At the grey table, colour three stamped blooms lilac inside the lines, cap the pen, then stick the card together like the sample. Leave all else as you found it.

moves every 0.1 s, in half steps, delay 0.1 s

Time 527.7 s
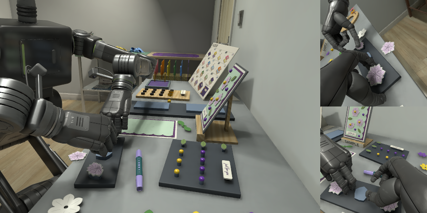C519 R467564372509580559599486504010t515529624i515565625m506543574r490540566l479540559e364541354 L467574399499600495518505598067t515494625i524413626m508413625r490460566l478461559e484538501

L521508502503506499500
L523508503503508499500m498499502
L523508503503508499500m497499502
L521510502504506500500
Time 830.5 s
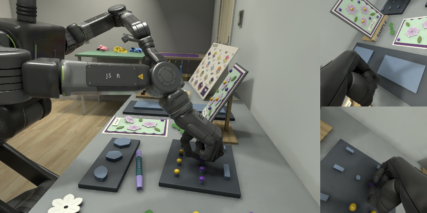C519 R526575372500600500595500470000t518535606i519556608m507543565r490540558l479539553e427521355 L495552491500600499426500568000t521456580i518454624m507456575r490460566l478461560e444485577

hold
R499496502m500501499r499501499l500501499
R499494502
R499486502
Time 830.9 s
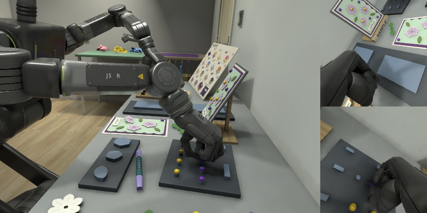C519 R527575372500600500595500470001t518535606i519556608m507545563r490542557l478541551e427521355 L496552491500600500426500568000t521456580i518454624m507456575r490460566l478461560e444485577

R497476501i501494497r500501499l500501500
R491464509500496500500
R484460519500494500500
R472458537500490500500e488478489
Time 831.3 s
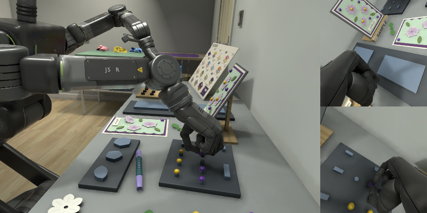C519 R525569373500600500596500472001t518535606i519556608m507545563r490542556l478542551e426518354 L496552491500600500426500568000t521456580i518454624m507456575r490460566l478461560e444485577

R462460552500486500500
R451468569500480500500
R444478582500476500500
R439486588500474500500
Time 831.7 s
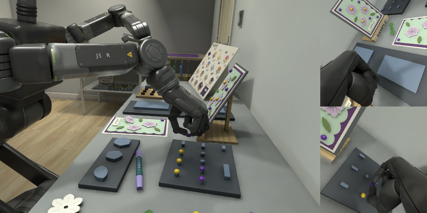C519 R516563386500600500599500485001t518535606i519556608m507545563r490542556l478542551e422515351 L495552491500600499426500568000t521456580i518454624m507456575r490460566l478461560e444485577

R438492589500474500500
R435500590502474501500e492496494
R436506589502474501500e498496499
R437512587502474501500
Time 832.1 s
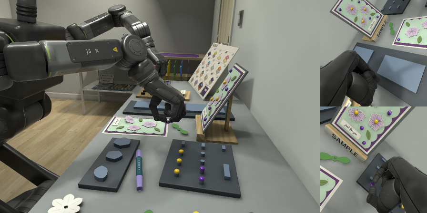C519 R502563407501600500600499505001t518535606i519556608m507545563r490542556l478542551e420515349 L496552491500600499426500568000t521456580i518454624m507456575r490460566l478461560e444485577

R441516584500476500500
R449520573499478502500t500507496r500501499
R458516559499482502500
R470512541502488501500
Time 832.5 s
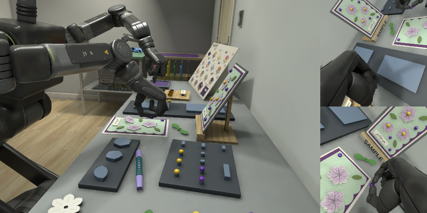C519 R493567419500600499598500519001t517535606i518556608m507545563r490543556l478542551e422517351 L496552491500600499426500568000t521456580i518454624m507456575r490460566l478461560e444485577

R480508526502492501500
R489502512
R495500506500498500500
hold
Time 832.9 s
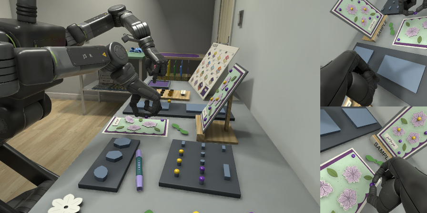C519 R490568423500600500598500522001t517535606i518556608m507545563r490543556l478542551e423517351 L496552491500600499426500568000t521456580i518454624m507456575r490460566l478461560e444485577

hold
hold
R498506499
R498514499
R498528499
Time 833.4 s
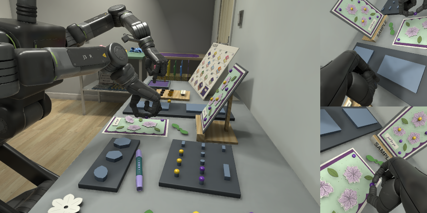C519 R491570423500600500597500522001t517535606i518556608m507545563r490543556l478542551e423518351 L495552491500600499426500568000t521456580i518454624m507456575r490460566l478461560e444485577

R498536499e502512501
R498538499e502512501
R497534501
R497526501
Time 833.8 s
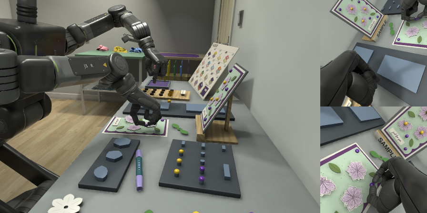C519 R491577423500600500598500522001t517535606i518556608m507545563r490543556l478542551e423521351 L496552491500600499426500568000t521456580i518454624m507456575r490460566l478461560e444485577

R497516501
R500508500
R500504500
R498504499
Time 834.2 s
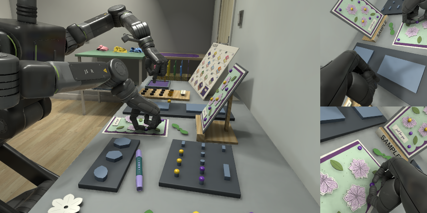C519 R491580423500600500598500522001t517535606i518556608m507545563r490543556l478542551e423522351 L495552491500600499426501568000t521456580i518454624m507456575r490460566l478461560e444485577

R498504499
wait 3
R498502499
hold
R498500499t501505498i501495498
R498498499t500502499i500498499
